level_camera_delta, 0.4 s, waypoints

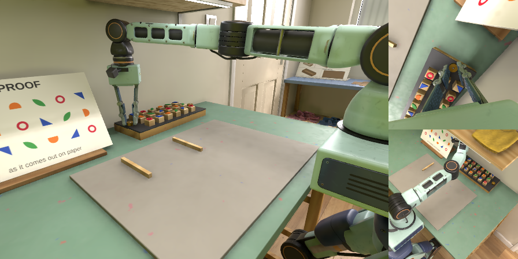R -227 243 749, 0 100 -1, -99 0 -11, 23. Base. Camera 301, 0 36 93, 100 0 0

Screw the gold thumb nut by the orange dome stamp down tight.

R500500500500508500490
